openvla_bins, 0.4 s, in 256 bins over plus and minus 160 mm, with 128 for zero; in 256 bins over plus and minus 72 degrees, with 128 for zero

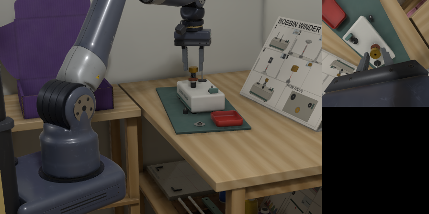R 104 -129 1719, 3 95 32, -98 -4 21, 38. Base. Camera 1337, -2 -95 -30

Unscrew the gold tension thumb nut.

128 128 128 130 208 154 88 128 128 128
